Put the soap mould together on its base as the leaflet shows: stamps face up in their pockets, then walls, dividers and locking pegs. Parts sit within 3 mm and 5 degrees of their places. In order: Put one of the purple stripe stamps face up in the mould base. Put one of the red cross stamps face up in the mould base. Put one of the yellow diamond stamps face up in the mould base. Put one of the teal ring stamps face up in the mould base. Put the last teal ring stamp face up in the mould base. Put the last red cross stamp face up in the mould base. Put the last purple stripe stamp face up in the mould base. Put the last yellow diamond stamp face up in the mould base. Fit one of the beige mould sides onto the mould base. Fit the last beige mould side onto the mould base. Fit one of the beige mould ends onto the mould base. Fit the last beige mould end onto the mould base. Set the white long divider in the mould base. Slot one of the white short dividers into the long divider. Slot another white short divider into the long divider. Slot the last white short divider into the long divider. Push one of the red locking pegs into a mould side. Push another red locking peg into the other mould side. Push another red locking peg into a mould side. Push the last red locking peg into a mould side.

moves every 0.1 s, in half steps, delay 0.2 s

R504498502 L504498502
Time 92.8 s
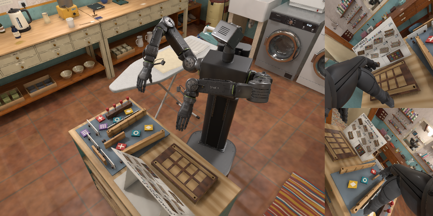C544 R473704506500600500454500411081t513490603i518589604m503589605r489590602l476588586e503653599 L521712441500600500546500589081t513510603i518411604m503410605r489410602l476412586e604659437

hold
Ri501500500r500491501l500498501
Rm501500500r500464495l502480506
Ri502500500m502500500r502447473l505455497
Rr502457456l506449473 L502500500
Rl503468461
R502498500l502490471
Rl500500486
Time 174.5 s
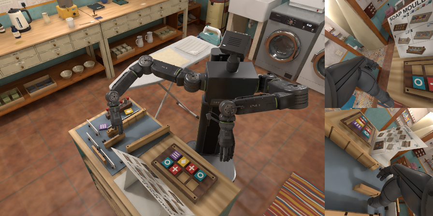C544 R422752470485599494534500406056t513505605i520574605m506574605r491534555l481534549e473689539 L562712395500600500507500600081t513510603i518411604m503410605r489410602l476412586e640659426

R387514582498516506500
R393528577498516506500
R410540564500514506500
R433552549500512506500
R456554533502508506500e487546451
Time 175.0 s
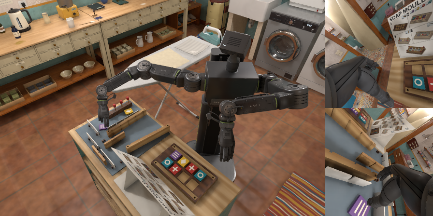C544 R402756484483598494526499403056t513505605i520574605m506574605r491534555l481534549e469696532 L562712395500600500507500600081t513510603i518411604m503410605r489410602l476412586e640659426

R477550518502506506500e494540468
R490536507e497534480
R498520504
hold
hold
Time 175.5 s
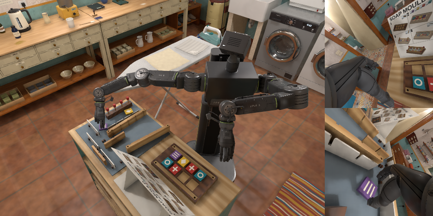C544 R396765488480598495522500402056t513505605i520574605m506574605r491534555l481534549e467703526 L562712395500600500507500600081t513510603i518411604m503410605r489410602l476412586e640659426

hold
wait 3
R504510500
R504524500498500500500e503524488
R504532500e503532486
R504530500
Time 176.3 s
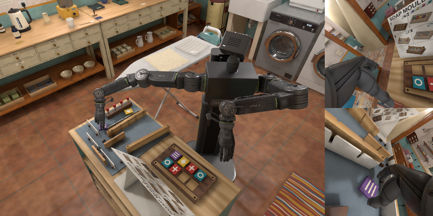C544 R396767488480598496521500402056t513505605i520574605m506574605r491534555l481534549e467704525 L562712395500600500507500600081t513510603i518411604m503410605r489410602l476412586e640659426

R504520502
hold
hold
Rt500503500i500497500m500497500l501499501
R504498502t500505500i500495500m500495500
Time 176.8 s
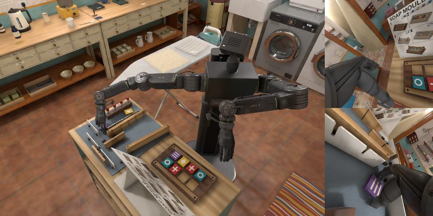C544 R396772488480598495521499402056t513505605i520574605m506574605r491534555l481534549e467708524 L562712395500600500507500600081t513510603i518411604m503410605r489410602l476412586e640659426

Rt500505500i500495500m500495500
Rt500505500i500495500m500495500
Rt500504500i500495500m500495500
Rt500504500i500495500m500495500
Rt500501500i500499500m500499500
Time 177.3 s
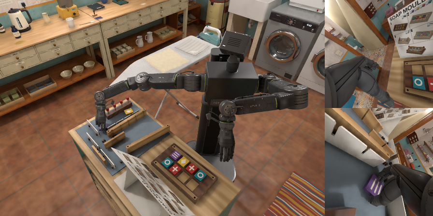C544 R396772488480598495521500402044t513510605i520566605m506567605r491534555l482533550e467708524 L562712395500600500507500600081t513510603i518411604m503410605r489410602l476412586e640659426

Rt501510499i500497500m500497499r500500499l500500499
R504494502t501519497i499493499m500493498r500500497l500500498
R506474502t502524495i499489498m499490497l501500498
R510448497500498500500m499489497l501500498
R525422488500494500500t501523495i499487498m499487497r500500498l501500498
R542406473500492500500r500500498
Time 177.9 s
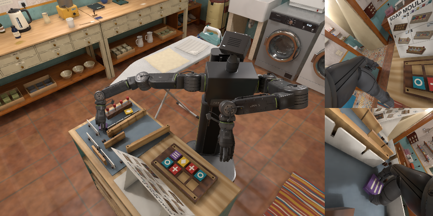C544 R397767488480598495522500402041t513513604i520566605m505566605r492534552l483533548e468707526 L562712395500600500507500600081t513510603i518411604m503410605r489410602l476412586e640659426

R569410453500488500500r500500498l500500498
R590422436500488500500
R607446425498486500500m500488497r500500498l500500498
R617466418498486500500
R623484416498486500500
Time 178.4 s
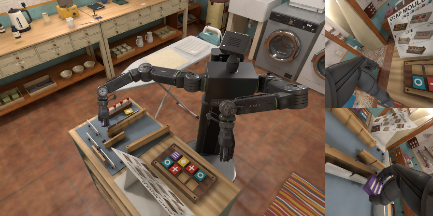C544 R409753478480598495528501404041t513512605i520565605m505565605r492533550l482533545e472698538 L562712395500600500507500600081t513510603i518411604m503410605r489410602l476412586e640659426

R625492414498486498500t501524495r500501499l500501499
R625496414498488498500
R625498414498488498500
R625500414498486498500
R623498414498486498500r500501499l500501499
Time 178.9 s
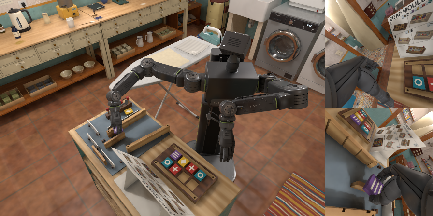C544 R432752461480598493536501407041t512512605i520565605m505565605r492534548l482534544e474694542 L562712395500600500507500600081t513510603i518411604m503410605r489410602l476412586e640659426

R623498414498486498500
R625498414500486498500
R625498414500486498500
R625498414500486498500r500501499
R623498414498486498500
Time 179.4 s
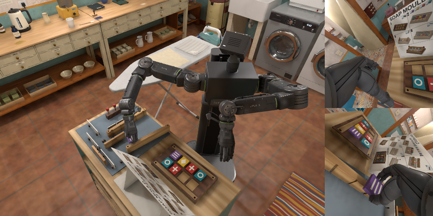C544 R456752443481598491545501411041t512512605i520565605m505565605r492535548l482535543e471690536 L562712395500600500507500600081t513510603i518411604m503410605r489410602l476412586e640659426

R623498414498488498500
R623500414498488500500
R623498414498488500500
R623498414498486500500
R623496416498486500500
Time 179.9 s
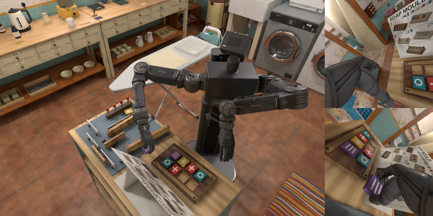C544 R479752425482598489552501415041t512512605i520565605m505565605r492536547l482535543e465690520 L562712395500600500507500600081t513510603i518411604m503410605r489410602l476412586e640659426

R621498416500486500500
R621496414498488500500
R621498414498488498500e507530369
R623498414498488498500e519524364
R623502416498486500500
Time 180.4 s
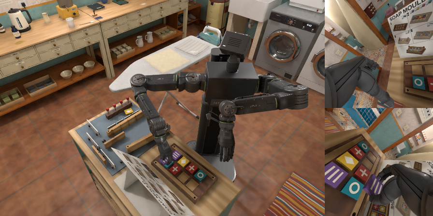C544 R503752407483598488560501420041t512512605i520565605m505565605r492536547l482535543e463697496 L562712395500600500507500600081t513510603i518411604m503410605r489410602l476412586e640659426

R621506418498486500500
R613518422498488500500
R602530429498488500500
R580544445498490500500
R559552460498492500500
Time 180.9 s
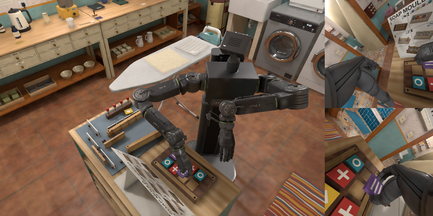C544 R525754390484598486566500425041t512512605i520565605m505565605r492536547l482535543e470701470 L562712395500600500507500600081t513510603i518411604m503410605r489410602l476412586e640658426

R537552478500494500500
R517546489
R508530497
R504516502498498500500
hold
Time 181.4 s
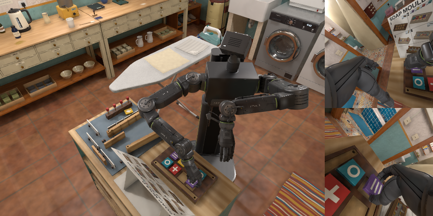C544 R533764384485598486570500428041t512512605i520565605m505565605r492536547l482535543e475706462 L562712395500600500507500600081t513510603i518411604m503410605r489410602l476412586e640658426

hold
R500498502
hold
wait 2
R502498502
hold
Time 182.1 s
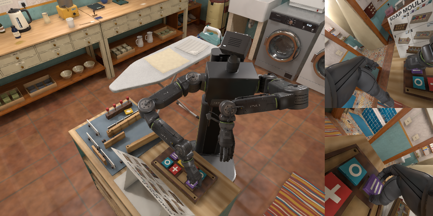C544 R533765384485598485570500429041t512512605i520565605m505565605r492536547l482535543e475707462 L562712395500600500507500600081t513510603i518411604m503410605r489410602l476412586e640658426

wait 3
R502504502502500500500
R502510500502502500500
R502514500
R502514500
R502510502
R502508502
hold
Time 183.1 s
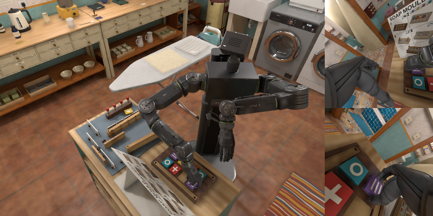C544 R533767384485598486569500428041t512512605i520565605m505565605r492536547l482535543e476708461 L562712395500600500507500600081t513510603i518411604m503410605r489410602l476412586e640658426

R502502502
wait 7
Rt501512498i500494499m500494498
Rt500499500i500499500m500499500
Ri500501500m500501500
R502492502t500499500i500502500m500502500
R498464502500504500500t500499500i500503500m500503500
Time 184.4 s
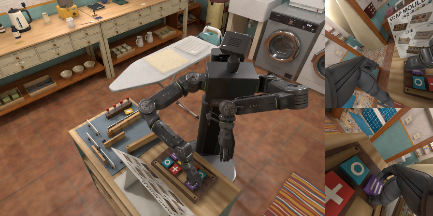C544 R533768384485598486569500428043t512510605i520565605m505566605r492536547l482535543e476708461 L562712395500600500507500600081t513510603i518411604m503410605r489410602l476412586e640658426

R492432507500512500500t501500500m500502500
R471410518500522500500t500495500i500506500m500506500r500500501l500500501
R446408532500530500500t500491500i500510500m500510500r500497503l501498502
R419424544500536500500t500492500m500508500r500498505l500498504
R399446553500540500500t500496500r500499503l500499503
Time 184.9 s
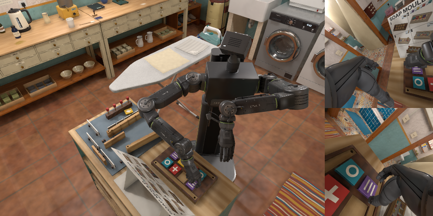C544 R530758385484598487564500423052t513507605i520571605m505571605r492536547l482535543e473704465 L562712395500600500507500600081t513510603i518411604m503410605r489410602l476412586e640658426

R388468560500542500500r500500502l500500502
R382482562502542502500r500501503l500501503
R380490562502542502500
R380496562502542502500r500500503l500500501
R382498562500540500500l501499502
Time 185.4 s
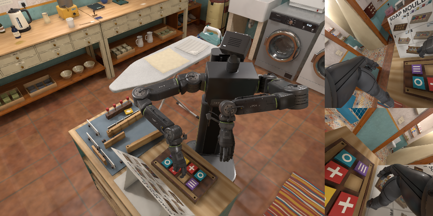C544 R510749396482598492541500409064t512501605i520578605m505577605r492534553l482533548e465699484 L562712395500600500507500600081t513510603i518411604m503410605r489410602l476412586e640659426

R388498560500538500500l501499501
R399498553500534500500
R415498546500530502500
R442498532500522502500
hold
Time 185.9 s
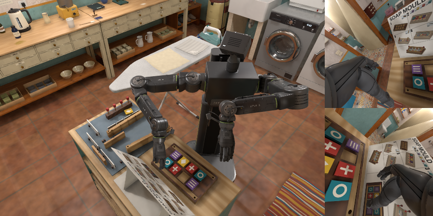C544 R487749408481598497516500401064t512501605i520578605m505577605r492534555l482533550e463695502 L562712395500600500507500600081t513510603i518411604m503410605r489410602l476412586e640659426

hold
hold
hold
hold
B500502493
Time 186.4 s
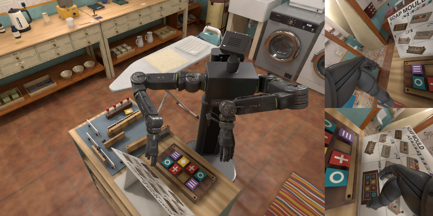C544 R482749411480598498508500400064t512501605i520578605m505577605r492534555l482533550e463694504 L562712395500600500507500600081t513510603i518411604m503410605r489410602l476412586e640659426

B500507479
B501512464
B501516451
B502519441
B502522432
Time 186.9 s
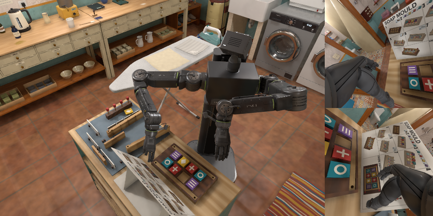C544 R477749421480598500499500400064t512501605i520578605m505577605r492534555l482533550e467694516 L556712398500600500516500599081t513510603i518411604m503410605r489410602l476412586e636659422

B502524427
B502525425
B502524426
B502522431
B502520439
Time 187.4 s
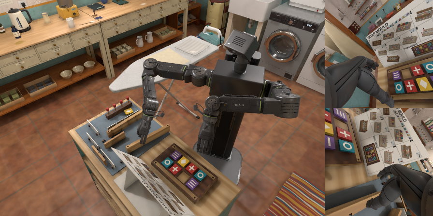C544 R468749452480598505473500404064t512501605i520578605m505577605r492534555l482533550e483694546 L538712409500600500541500591081t513510603i518411604m503410605r489410602l476412586e622659411

B501516450
B501512463
B500507477
hold
hold
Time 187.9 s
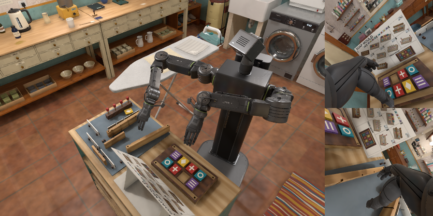C544 R467749473482598509457500410064t512501605i520578605m505577605r492534555l482533550e497694563 L529712419500600500556500583081t513510603i518411604m503410605r489410602l476412586e612659407

hold
hold
hold
hold
hold
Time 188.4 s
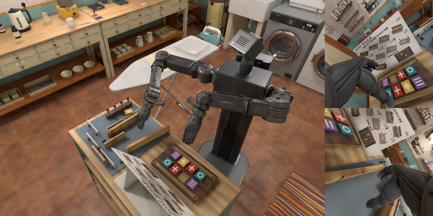C544 R467749472482598509457500410064t512501605i520578605m505577605r492534555l482533550e497694563 L529712419500600500556500583081t513510603i518411604m503410605r489410602l476412586e612659407

hold
R482498531500512500500
R462498561500522500500
R444498592500534500500
R433498609500540500500
R428498617500544502500
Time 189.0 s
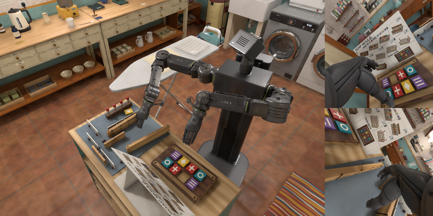C544 R463749478482598510451500413064t512501605i520578605m505577605r492534555l482533550e500692567 L529712419500600500556500583081t513510603i518411604m503410605r489410602l476412586e612659407

R424498619500544502500
R424500619500544502500
R426504619500544500500e528492530
R429514615502544500500
R435524607502542502500
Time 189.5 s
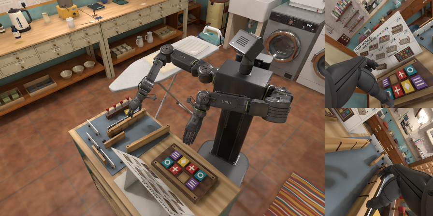C544 R449750501486598514428500430064t512501605i520578605m505577605r492534555l482533550e508688576 L529712419500600500556500583081t513510603i518411604m503410605r489410602l476412586e612659407

R446538588502536502500
R458546565500530502500
R475550542500522502500
R487546523500516502500
R497530510
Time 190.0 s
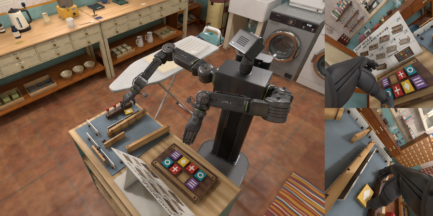C544 R437756519490598517413500451064t512501605i520578605m505577605r492534555l482533550e509688577 L529712419500600500556500583081t513510603i518411604m503410605r489410602l476412586e612658407

hold
R504504500502502500500
R504500500
hold
hold
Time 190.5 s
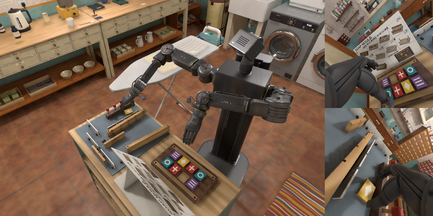C544 R436761521491598518410500456064t512501605i520578605m505577605r492534555l482533550e508689576 L529712419500600500556500583081t513510603i518411604m503410605r489410602l476412586e612658407

hold
R502512500
R500526500
R500540500
R500546500
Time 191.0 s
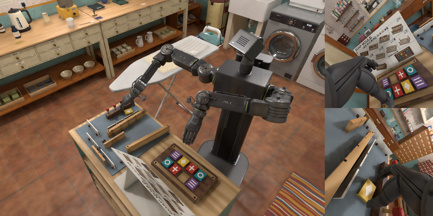C544 R436763521491598519410500456064t512501605i520578605m505577605r492534555l482533550e507689575 L529712419500600500556500583081t513510603i518411604m503410605r489410602l476412586e612658407

R502544502
R504536500
R504522502
hold
hold
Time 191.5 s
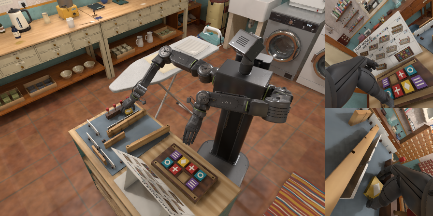C544 R435771521491598519410500456064t512501605i520578605m505577605r492534555l482533550e505691573 L529712419500600500556500583081t513510603i518411604m503410605r489410602l476412586e612658407

Rt500502500i500497500m500497500
Rt500504500i500495500m500495500
Rt500504500i500495500m500495500
Rt500504500i500495500m500495500
Rt500504500i500495500m500495500
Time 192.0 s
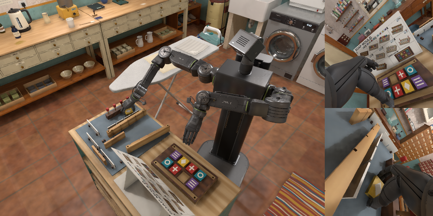C544 R436772521491598519410500456057t512504605i520573605m505573605r492534555l482533550e505691572 L529712419500600500556500583081t513510603i518411604m503410605r489410602l476412586e612658407

Rt500504500i500495500m500495500
Rt500499500i500495500m500499500
Rt500508500i500497500m500497499
Rt501518499i500494500m500493499r500500498l500500498
Rt502526497i499491499m500490498
Rt502523497i499490499m500489498r500500497
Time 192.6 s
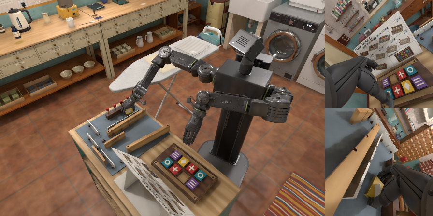C544 R436772521491598519410500456051t512506605i520569605m505569605r492534555l482533550e505691572 L529712419500600500556500583081t513510603i518411604m503410605r489410602l476412586e612658407

Rt501523496i499488498m499487497l501500498
R502496500r500500498
R502480500r500500498l501500498
R502462500
R504450500r499500498l500500498
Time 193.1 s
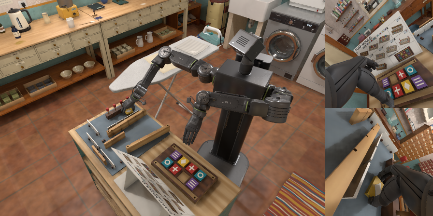C544 R435771521491598519410500456049t513507604i520568605m505568605r492534551l483533546e505691573 L529712419500600500556500583081t513510603i518411604m503410605r489410602l476412586e612658407

R504446502
R504450502r500500498
R502456500
R502470500r500501499l500501499
R502482500
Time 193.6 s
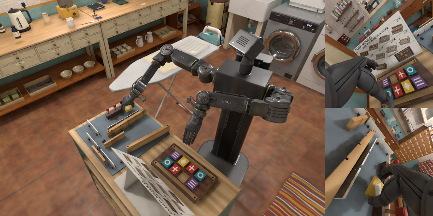C544 R436762521491598519410500456049t513507604i520568605m505568605r492533549l482533544e507689575 L529712419500600500556500583081t513510603i518411604m503410605r489410602l476412586e612658407

hold
hold
Rr500501499l500501499
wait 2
R504478500500492500500e509504509
R506456498500482500500
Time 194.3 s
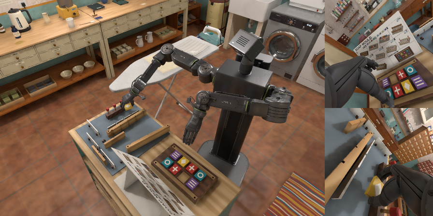C544 R436760521491598519410500456049t513507604i520568605m505568605r492535547l482535543e508688576 L529712419500600500556500583081t513510603i518411604m503410605r489410602l476412586e612658407

R513434489500464500500
R522424476500448500500
R535426460500434500500
R546436443498428500500
R554450432498426500500
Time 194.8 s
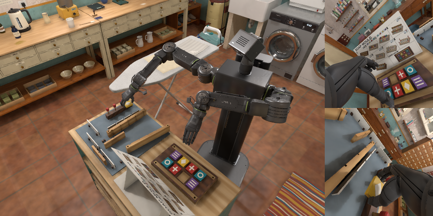C544 R438749518487598517424501436049t513507604i520568605m505568605r492535547l482535543e511687579 L529712419500600500556500583081t513510603i518411604m503410605r489410602l476412586e612659407

R559464426498426500500
R563476422498424500500
R565486420500424500500
R565492418500424500500
R565494418500424500500
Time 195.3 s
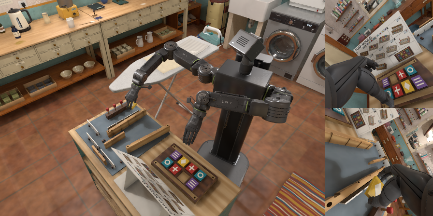C544 R448742503480598508465500406049t513507604i520568605m505568605r492535547l482535543e511687579 L529712419500600500556500583081t513510603i518411604m503410605r489410602l476412586e612659407

R565496418498424500500
R565498418498426498500
R561498422498428498500
R555500430500436498500
R539498451500454500500
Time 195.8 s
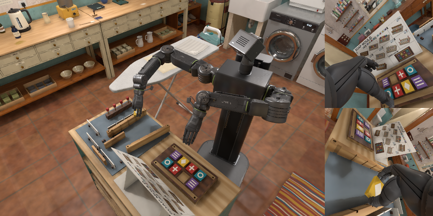C544 R460742487479598497515500401049t513507604i520568605m505568605r492535547l482535543e504690572 L529712419500600500556500583081t513510603i518411604m503410605r489410602l476412586e612659407

R524498472
hold
hold
hold
hold
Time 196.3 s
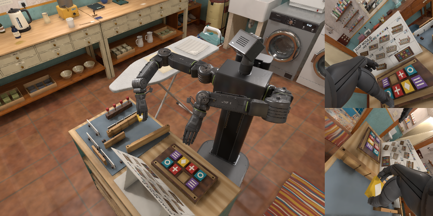C544 R465742480480598493535500406049t513507604i520568605m505568605r492535547l482535543e501692568 L529712419500600500556500583081t513510603i518411604m503410605r489410602l476412586e612659407

B500499503
Rt500524497m501489498r499501499 B500495514
B500490529
B500485543
B500480555
B500477565
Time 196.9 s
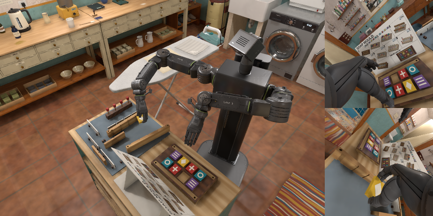C544 R465742473481598492540500408049t511507605i520568605m506569605r491536547l482535543e493692561 L532712415500600500551500586081t513510603i518411604m503410605r489410602l476412586e616659409

Rt503524496 B501475572
B501474574
B501475573
B500476569
B500479561
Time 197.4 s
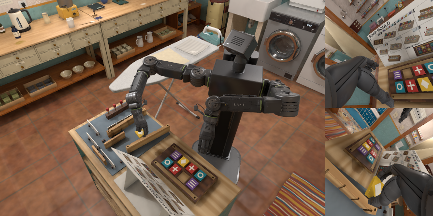C544 R466742443483598487561500421049t512507605i520568605m506569605r491536547l482535543e473692534 L546712404500600500528500596081t513510603i518411604m503410605r489410602l476412586e630659418

B500482550
B500487537
B500492522
hold
hold
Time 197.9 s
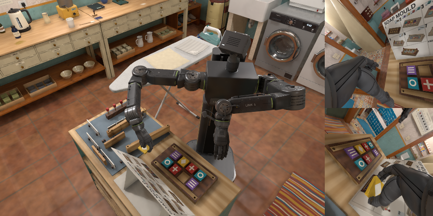C544 R473742421486598484575500434049t512508604i520569605m506569605r491536547l482535543e463692515 L559712397500600500510500600081t513510603i518411604m503410605r489410602l476412586e638659426

hold
hold
Rt503523497m499488497
hold
hold
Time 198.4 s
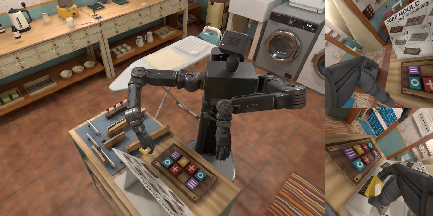C544 R473742421486598484575500434049t512508604i520569605m506569605r491536547l482535543e463692514 L559712397500600500510500600081t513510603i518411604m503410605r489410602l476412586e637659426

hold
R533498488500478500500
R564498472500456500500
R591498458500434500500
R603498449500426500500
